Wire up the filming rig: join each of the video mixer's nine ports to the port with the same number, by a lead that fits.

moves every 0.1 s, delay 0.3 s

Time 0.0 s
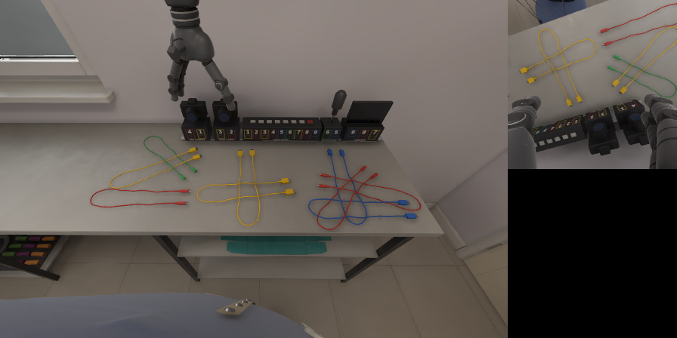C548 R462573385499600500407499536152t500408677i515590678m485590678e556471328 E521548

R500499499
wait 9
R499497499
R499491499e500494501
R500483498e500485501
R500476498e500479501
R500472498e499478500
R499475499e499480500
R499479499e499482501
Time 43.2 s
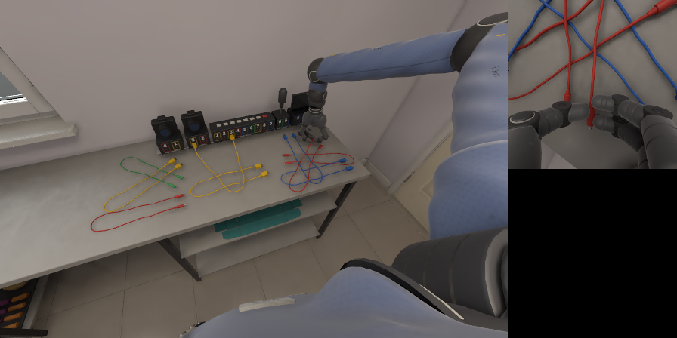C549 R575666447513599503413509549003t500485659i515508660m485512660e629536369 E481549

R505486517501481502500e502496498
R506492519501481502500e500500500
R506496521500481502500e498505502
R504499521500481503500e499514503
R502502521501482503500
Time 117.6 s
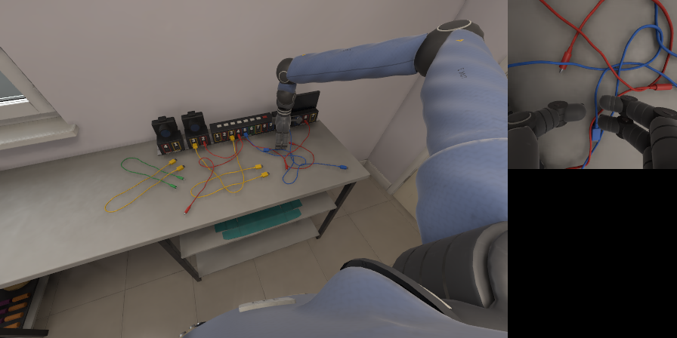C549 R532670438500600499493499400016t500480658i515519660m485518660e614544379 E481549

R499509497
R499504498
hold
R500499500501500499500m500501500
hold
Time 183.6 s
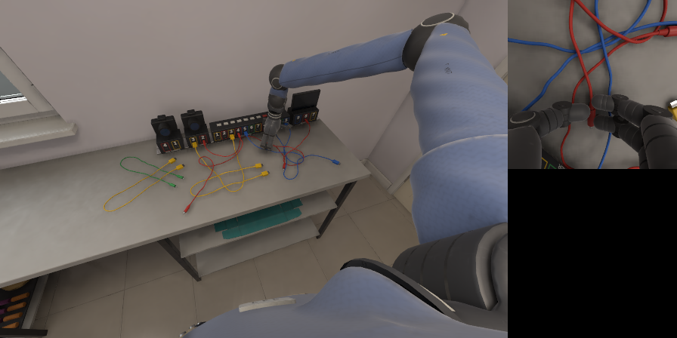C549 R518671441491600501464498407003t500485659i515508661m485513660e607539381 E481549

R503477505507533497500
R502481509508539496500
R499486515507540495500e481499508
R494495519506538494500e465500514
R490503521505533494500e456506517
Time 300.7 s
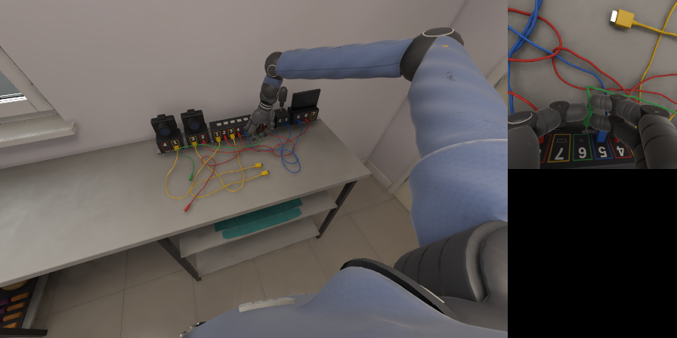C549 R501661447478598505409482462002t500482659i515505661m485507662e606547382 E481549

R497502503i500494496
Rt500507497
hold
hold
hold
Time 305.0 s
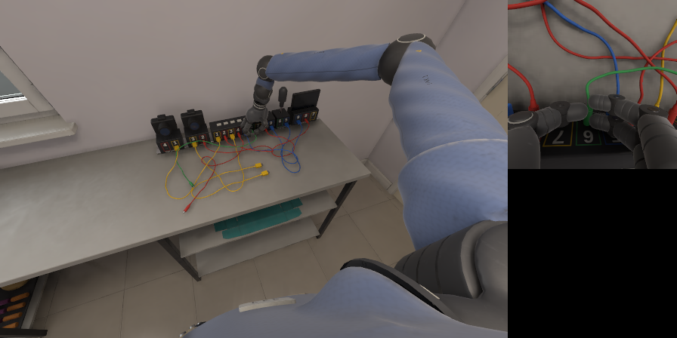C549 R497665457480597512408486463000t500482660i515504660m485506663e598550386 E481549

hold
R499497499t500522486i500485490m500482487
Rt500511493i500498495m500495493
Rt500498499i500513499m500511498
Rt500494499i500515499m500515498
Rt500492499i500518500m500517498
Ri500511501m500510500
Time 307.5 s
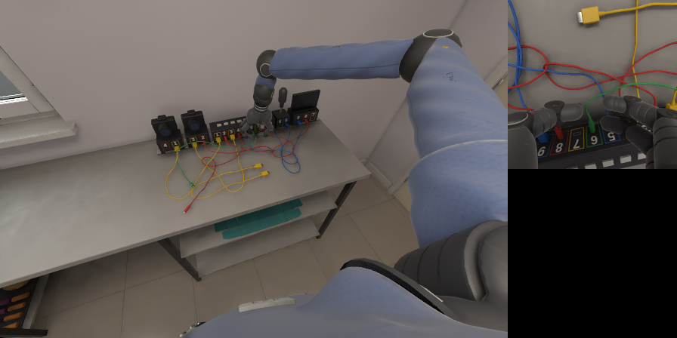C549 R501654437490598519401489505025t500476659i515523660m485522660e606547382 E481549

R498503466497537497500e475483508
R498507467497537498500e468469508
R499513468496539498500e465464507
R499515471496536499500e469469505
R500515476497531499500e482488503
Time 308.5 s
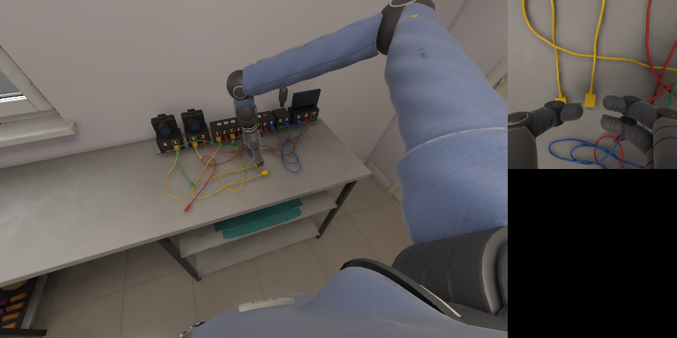C549 R502663407514599505471499596025t500476659i515523660m485522660e586533388 E481549

R498508498
R498523498
R499529498500499501500
R499523498
R500513498e498508501
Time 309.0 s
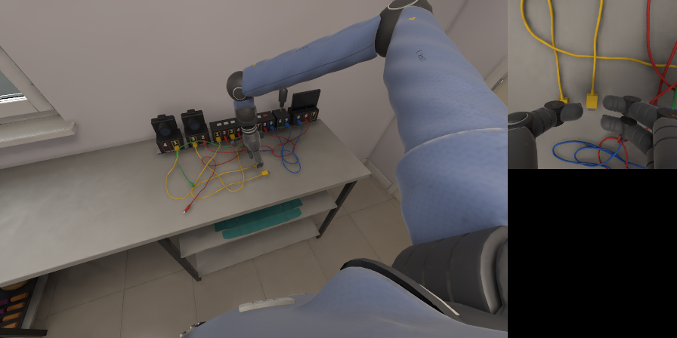C549 R501666407514599504471500596025t500476659i515523660m485522660e585536389 E481549

Re499502500
hold
hold
R499499499t500501500i500500501
Rt500505499i500495500m500495500
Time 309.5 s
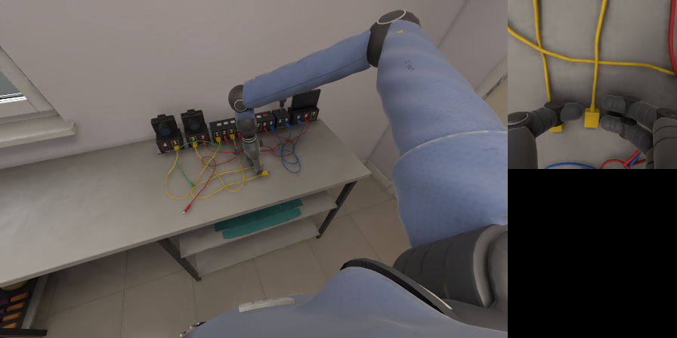C549 R501674406513599504470500595024t500476659i515522660m485522660e585539389 E481549

hold
Rt500504500i500495500
Rt500498500i500495500m500501500
Ri500496500m500501500
Ri500496501
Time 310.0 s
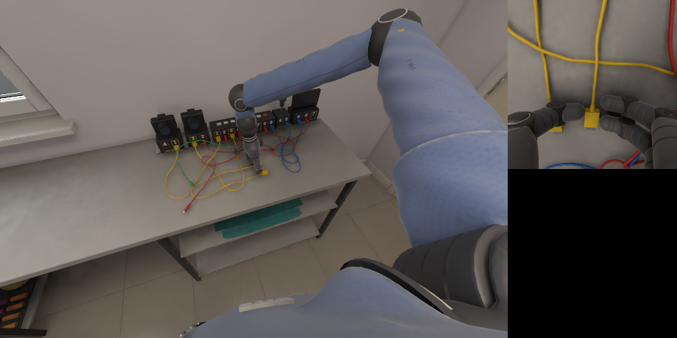C549 R501674406512599504470500595017t500479658i515519660m485519660e584539389 E481549

Ri500496500
Ri500496500
Ri500495500
Ri500495500
Ri500496500
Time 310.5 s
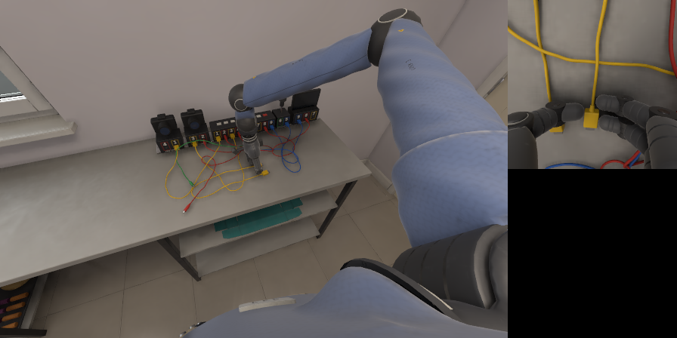C549 R501674406513599504470500595017t500477658i515513660m485520660e584539389 E481549

Ri500495500
Ri500495500
Ri500495500
Rt500505499i500499499m500497499
Rt500508497i500498498m500495498
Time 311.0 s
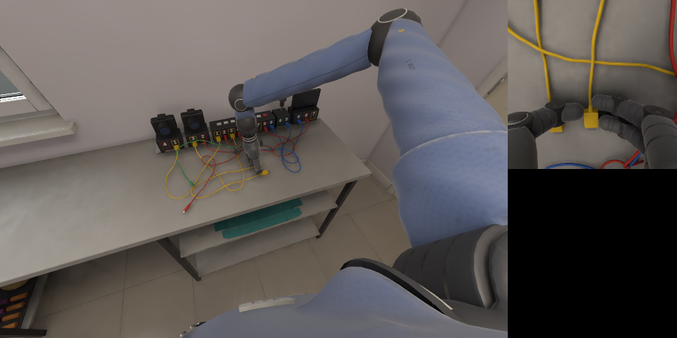C549 R501674406513599504470500595014t500477659i515507660m485520660e584539389 E481549

Rt500510496i500496497m500493497
Rt500507498i500497498m500495498
R500497499500498500500t500505498
R500494499500494500500t500506498m500494498
R499492498500491500500i500496498
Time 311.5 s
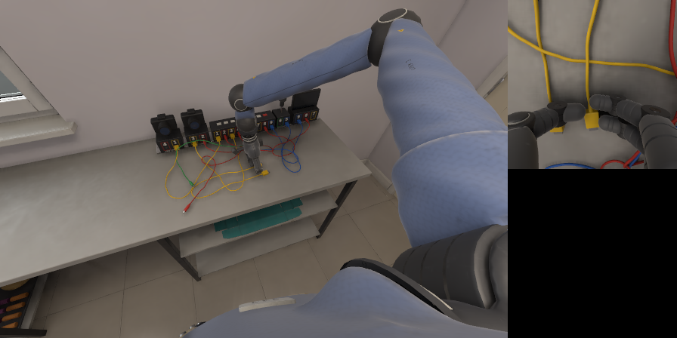C549 R501674406513599504470500595010t500480658i515505660m485520660e584539389 E481549

R499490498500491500500
R500492498500493500500
R500495499
hold
hold
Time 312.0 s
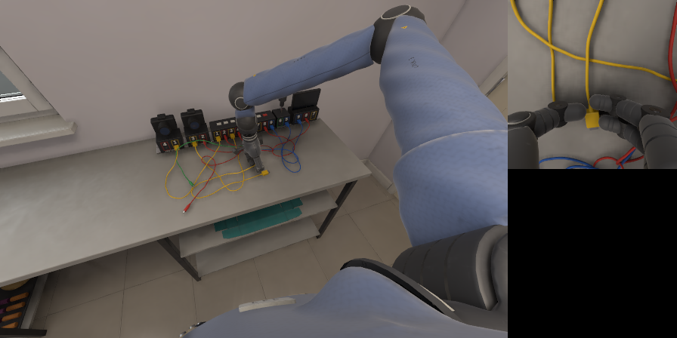C549 R501671406512599506459500591010t500480659i515505660m485520661e586537388 E481549

hold
R499496499
R499492499e499495501
R500484501500498499500
R501479504500495500500
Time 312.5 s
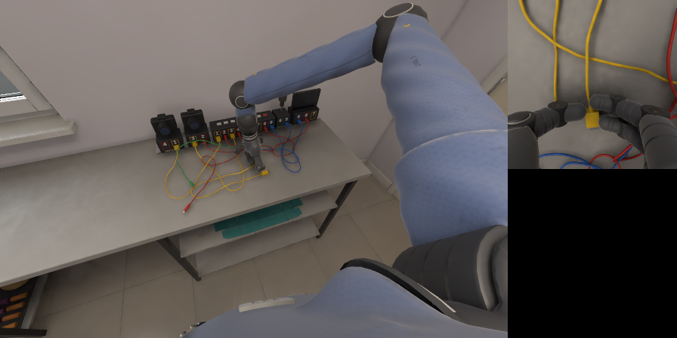C549 R501670406512599506457500590010t500480659i515505660m485520661e586536388 E481549

R503478506500489500500
R505476509501484500500
R505479511501482500500t500507497
R506482513501482500500i500495497m500492497e513486494
R507487517500481500500t500508496i500494497
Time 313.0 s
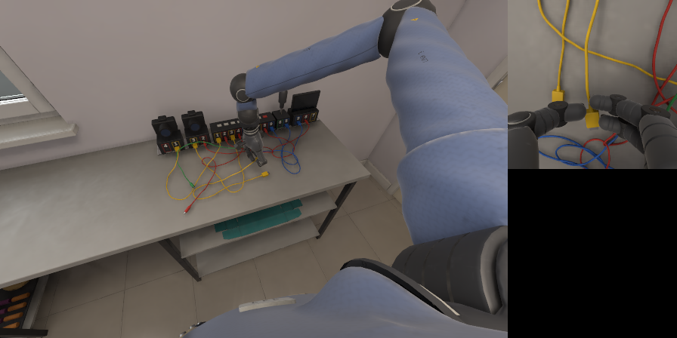C549 R502663410511599508444499583010t500480659i515505660m485520661e589532387 E481549

R507491519500481501500
R508496520501481501500
R509498521501482501500m500491497
R509499521501482501500e511500496
R508499521501481501500
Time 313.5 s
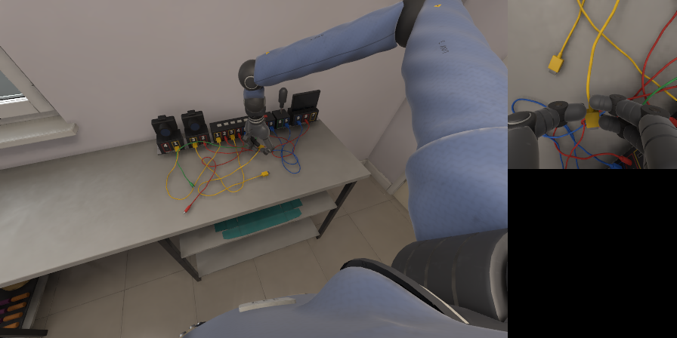C549 R506657420506599512419498558010t500480659i515505660m485520661e596527384 E481549

R508499521501481501500
R508500521501482501500
R508501522501482501500
R505502522500481501500e504502499
R502502522500481501500e498501501
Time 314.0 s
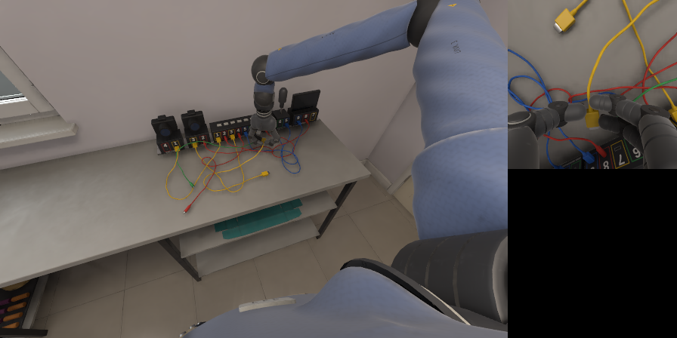C549 R511657432500599514404496528010t500480659i515505660m485520661e601526382 E481549

R498502522501482501500
R495505522501483501500
R493506524501486501500
R491507525500492500500
R491508525m500492496
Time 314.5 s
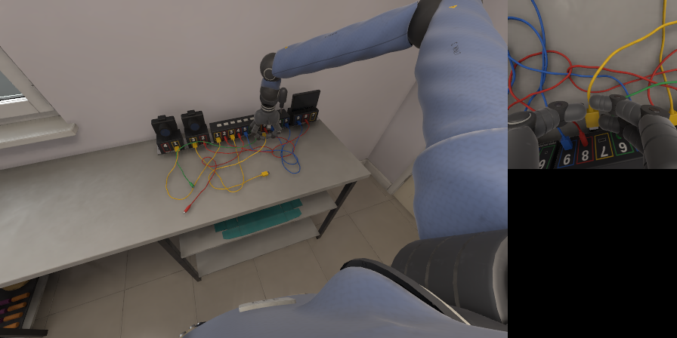C549 R511660444493599513400494494010t500480659i515505660m485520661e601527382 E481549

R492508518t500507497i500496498m500493497e482508507
R496505510
R499501503
R500499499
hold
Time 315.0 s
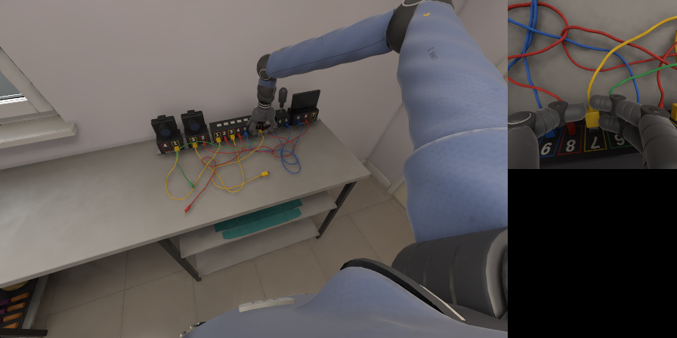C549 R508665455493599512401494487010t500480659i515505660m485520661e592530385 E481549

hold
R499501501501499501500
R498503503501498501500
R498504504500499501500
R498503503
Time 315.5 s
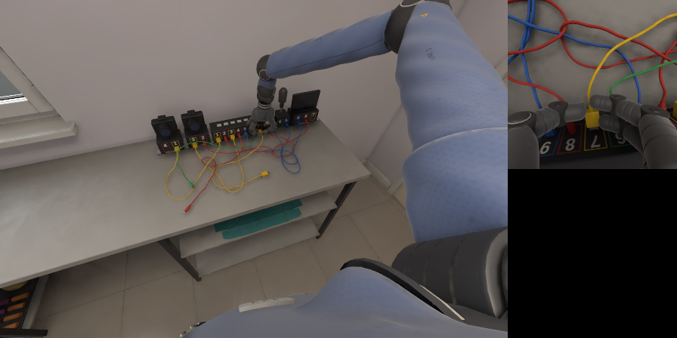C549 R508665456492599513401494486010t500480659i515505660m485520661e592531385 E481549

R499501502
R499500502i500495497
R499500502t500508496i500494497m500492497
R498499503i500494496m500491496
Rt500509495
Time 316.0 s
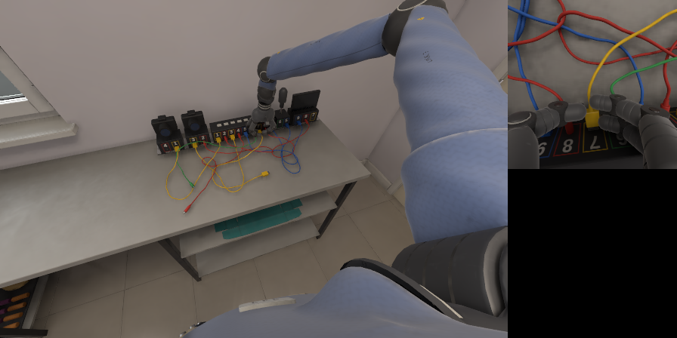C549 R507667458491599513401493485010t500480659i515505660m485519661e591532386 E481549

Ri500494496
hold
hold
hold
hold
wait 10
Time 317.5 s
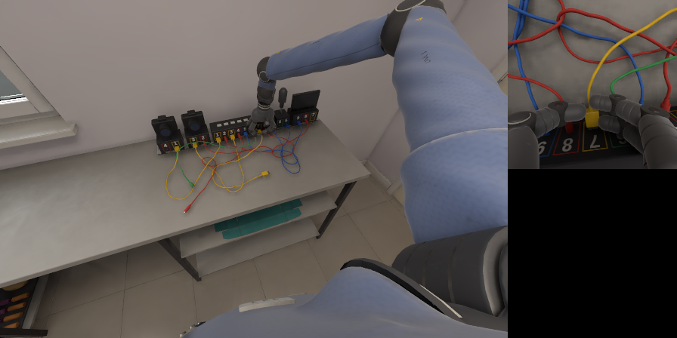C549 R507667459491599513401493485009t500480659i515505660m485519661e591533387 E481549

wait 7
R499499502
hold
hold
hold
hold
R499499503500498500500
R498499503500496500500t500512494i500492495m500489495
R498499504500496500500i500491495
R498499503500496500500t500513493m500489495
R498499503500496499500
R498499503501496498500e493506503
R498499503501496497500e494509503
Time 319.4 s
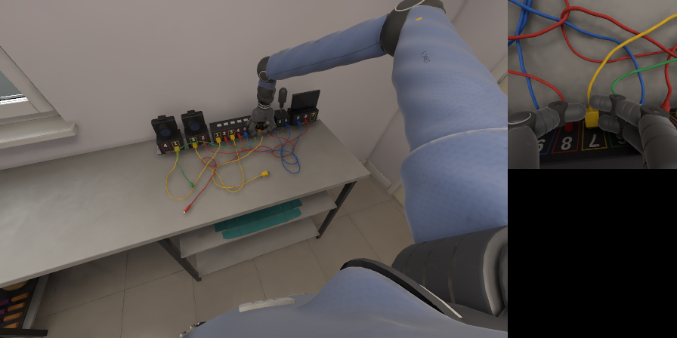C549 R507667459491599513402493480009t500480659i515505660m485519661e590532387 E481549

R498499502501496497500
R497498502e496507502
hold
hold
Rt500515491i500489493m500487494
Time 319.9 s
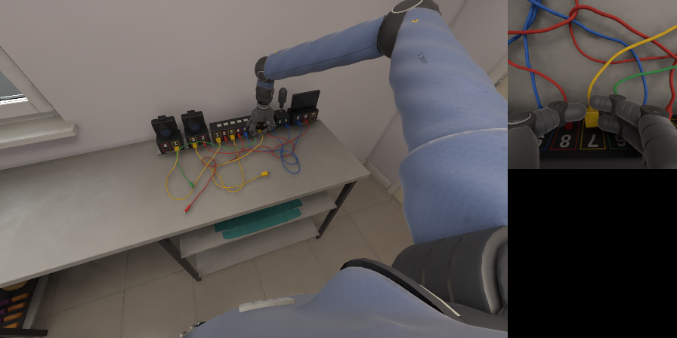C549 R507667459494599513403497475009t500480659i515505660m485518660e589534387 E481549

R496498503t500522487i500484490m500482491
Rt500523486i500483489m500481490
Rt500523485
R496499503t500524485i500483489m500481490
hold
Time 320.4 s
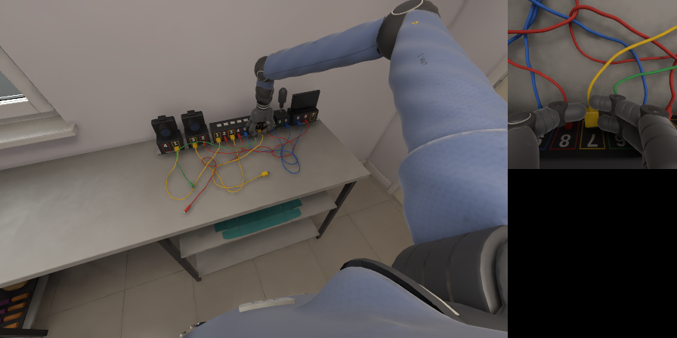C549 R507667459494599513403497475009t500480659i515504660m485518660e589535387 E481549

R496499505
R495499507
R495498509
R495498508
hold
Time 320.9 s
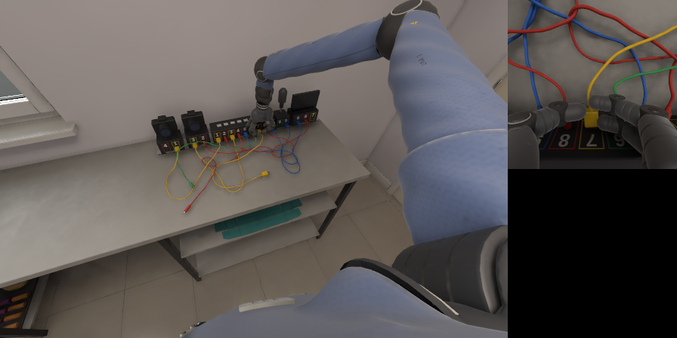C549 R506667460494599513403497475008t500481660i515504660m485517660e589535388 E481549

hold
R497498506
R497498504
R498499502
R498499500
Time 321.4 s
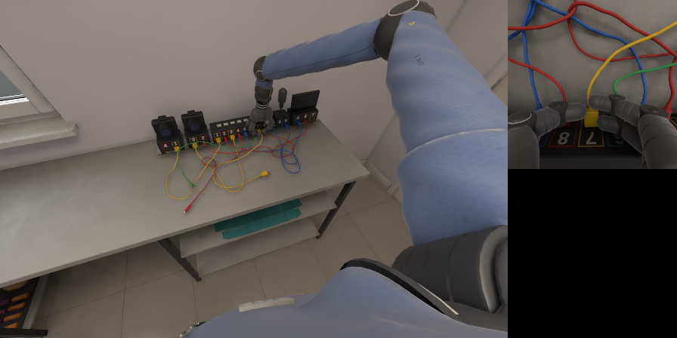C549 R506667461494599513403498475008t500481660i515504660m485517660e588535388 E481549

R498499500
hold
hold
Rt500522486i500485490m500483491
Rt500513492i500498495m500491495
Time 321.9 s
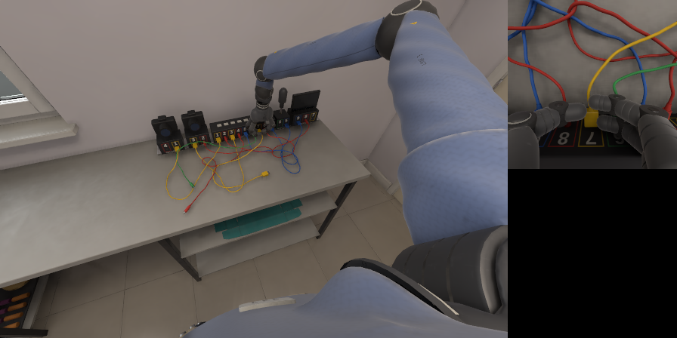C549 R506667460494599514403498475008t500481660i515504660m485517660e589535387 E481549

Rt500502498i500512500m500500499
Rt500497499i500515500m500503500
Ri500516500m500504500
Ri500510501
Rt500498500i500505501
Rm500502501
Rm500502501
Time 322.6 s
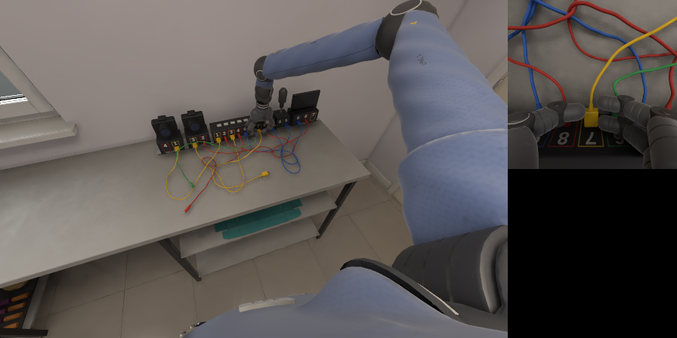C549 R506667460494599514403498475019t500478659i515519659m485519659e589535387 E481549

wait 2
Rt500500501
R500497498
R500491497
R502484490m500500501
R506477480i500499500m500499500e514487494
R504477470500492500500t500501500
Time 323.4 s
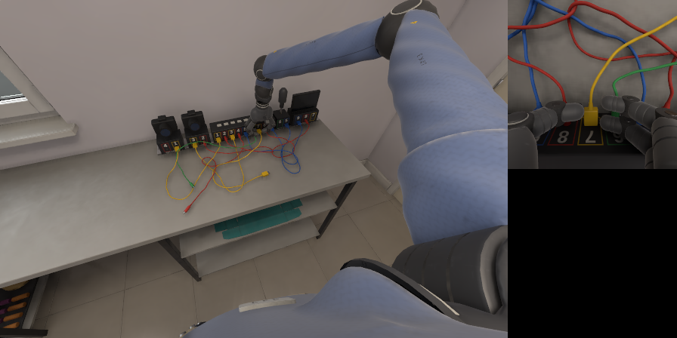C549 R506666459494599513403498474022t500477659i515521660m485522660e590534387 E481549

R495481463500479500500
R484488462499467499500
R473495467498461499500e488490502
R466499470498458499500e479490505
R463500472499457499500
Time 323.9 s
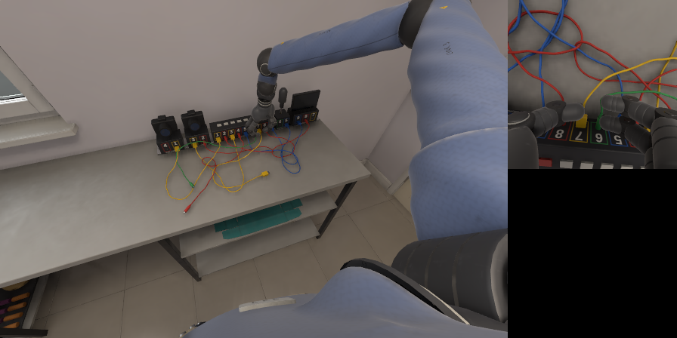C549 R505656445491599512414498449021t500478659i515521660m485521660e597526383 E481549

R465498472499457499500e479505507
R465498471499457499500
R465499470500457500500
R464498471500458500500
R464498471500457499500
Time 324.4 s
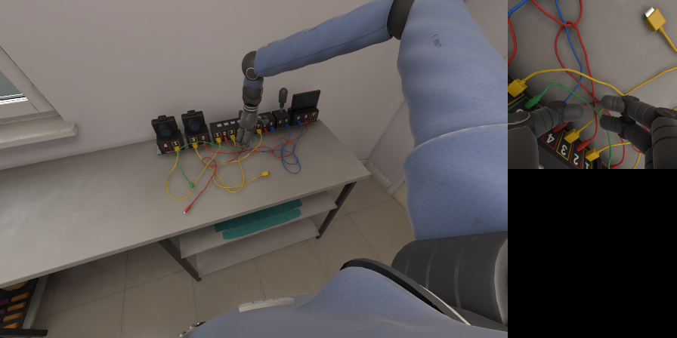C549 R487656429488599502476499403020t500478659i515521660m485521660e586523386 E481549

R463498471500457499500e466501506
R464498471500457500500e465502505
R465499471499457500500
R465498472500458500500
R464498471500458500500
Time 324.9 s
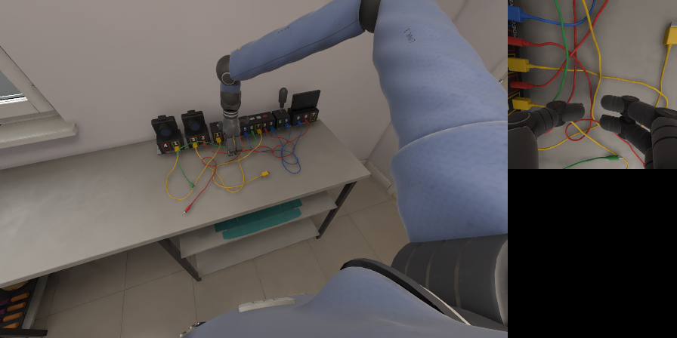C549 R468656414491599494553499415020t500478659i515521660m485521660e568520388 E481549

R464498471501457500500
R464499471501458500500e455498498
R465500471500458500500e456501497
R465501471500457500500
R466506472501458500500
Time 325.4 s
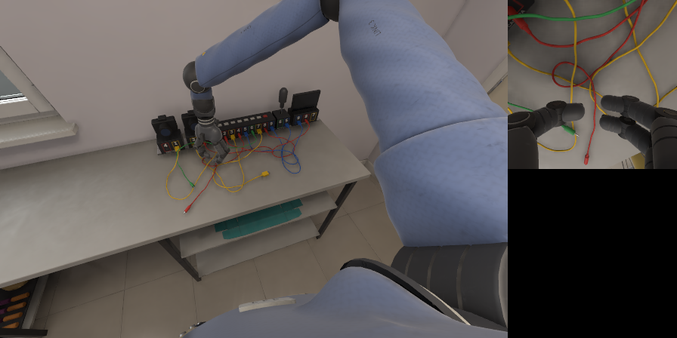C549 R450656399498600490598500478020t500478659i515521660m485521660e544514387 E481549

R467513473501458501500
R472517476500462501500e458507492
R479517482500469500500e470517497
R486513488500478501500e483517500
R494506494500490501500
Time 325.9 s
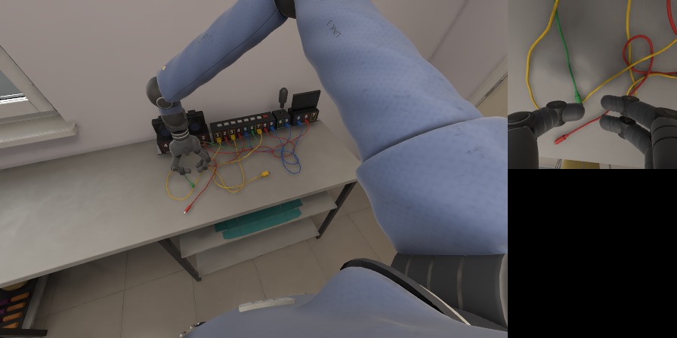C549 R433662385505600492585500552020t500478659i515521660m485521660e519513383 E481549

hold
hold
hold
R499513497500503500500
R499526496500505499500
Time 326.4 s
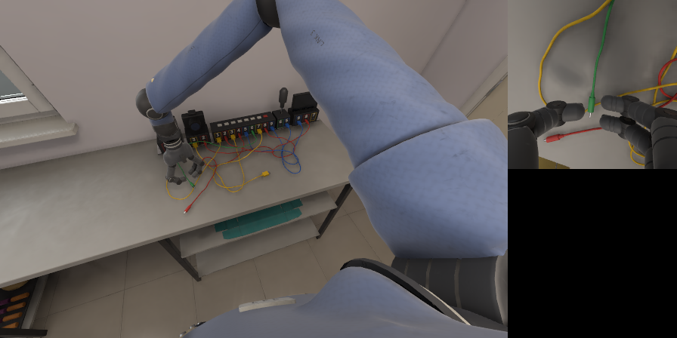C549 R429665382505600493573501568020t500478659i515521660m485521660e514516382 E481549

R500527497
R500517499501501500500
R500508498
hold
hold
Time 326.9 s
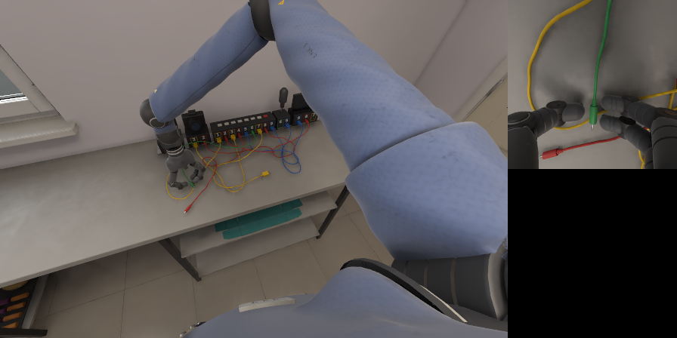C549 R429676381506600493576500565020t500478659i515520660m485521660e512524384 E481549

R499499499
Rm500499500
hold
hold
R499499499498502498500
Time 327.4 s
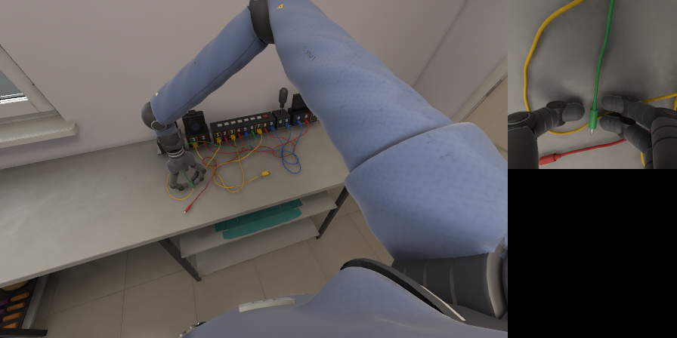C549 R429676381506600493576500565020t500478659i515520660m485521660e512524384 E481549

R499500499495503496500
R499500499495503496500
hold
Ri500501501
hold
Rt500502500i500500501m500498500
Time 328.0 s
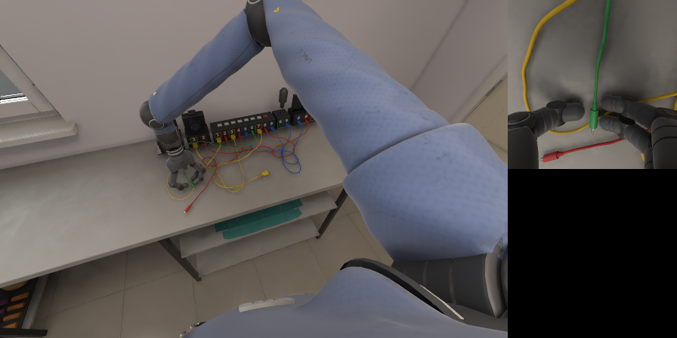C549 R429676381510599488579500562020t500478659i515520659m485520660e510526383 E481549

Rt500505500i500496501m500495500
hold
Rt500504500i500496501m500495500
Rt500504500i500496501m500495500
Ri500496501m500495500
Rt500504500i500496501m500495500
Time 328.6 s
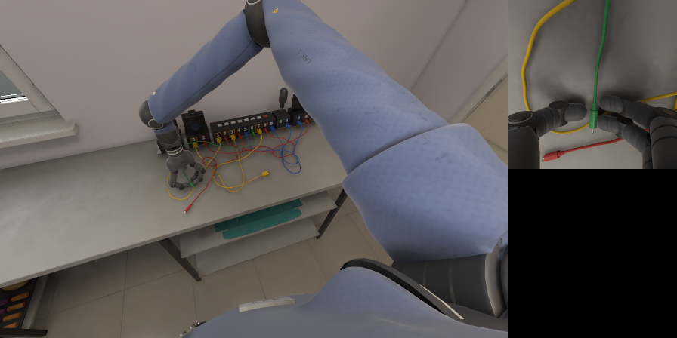C549 R429676381510599488579500562012t500483659i515517659m485516660e510526383 E481549

Rt500499500i500496501m500500499
Ri500496500
Ri500495500m500501499
Ri500495500
hold
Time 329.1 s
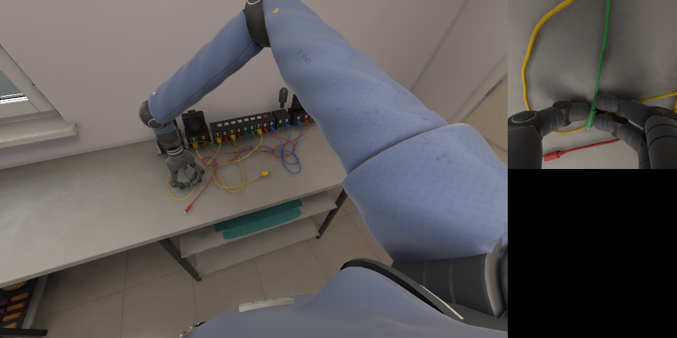C549 R429676381510599488579500562005t500485659i515512660m485512660e510526383 E481549

Rt500503498i500500501m500499500
Rt500505497i500499499m500498499
Rt500505498
R499498498
R500495499
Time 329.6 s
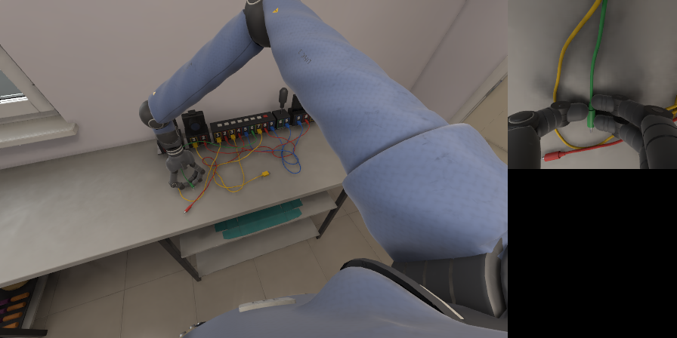C549 R429676381510599488579500562004t500484659i515508660m485513660e510526383 E481549

R500492499
R500490499m500497499
R499492499t500504498i500497499
Rm500496499
Rt500505497i500496498m500496498
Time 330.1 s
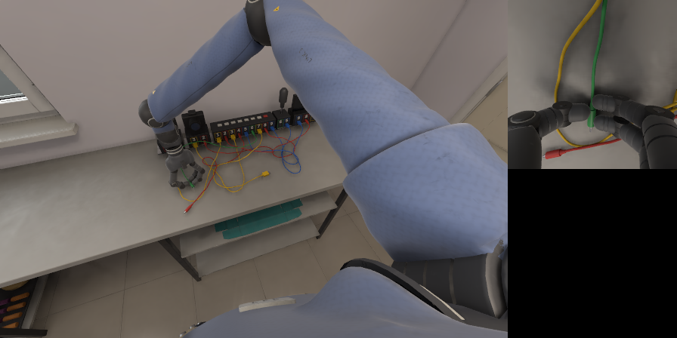C549 R429674381510599488579500562003t500486658i515509660m485513660e511524383 E481549

Rt500506497m500495498
Ri500495498
Rt500507496i500495497m500494497
Ri500494497
R500499498t500508496m500493497
hold
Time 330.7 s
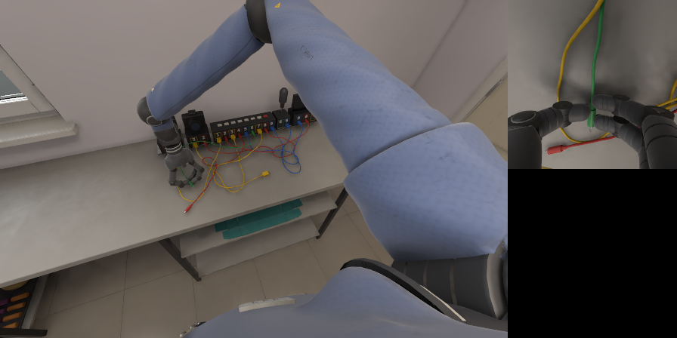C549 R429673381510599488579500562003t500486659i515509660m485513660e510524383 E481549

hold
R500496499
R501491499
R504480501500505500500
R509471504500511500500
R519465510501522501500
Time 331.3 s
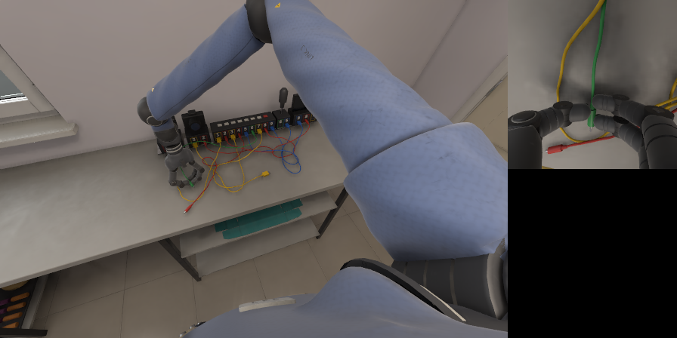C549 R429672381510599488579500562002t500486659i515509660m485513661e511523383 E481549

R530466515502532501500
R540478520502537500500e560499511
R544492523501537500500e560507510
R546499524501537500500
R547500525502537499500
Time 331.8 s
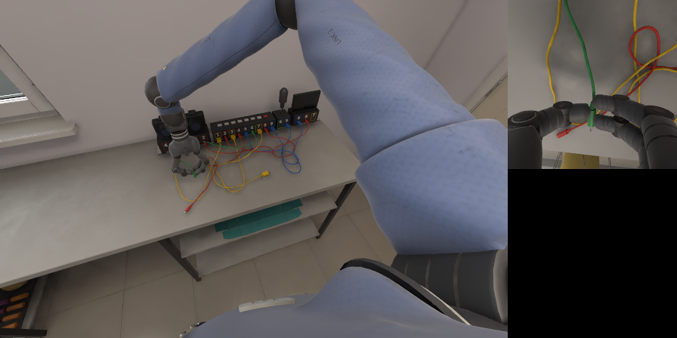C549 R440657387504599487596500528002t500486659i515509660m485513661e535517387 E481549

R547500523502536499500
R547499524502537499500
R547499524502537499500e550511497
R547500524502538498500e547509495
R546500523502537498500e543510494
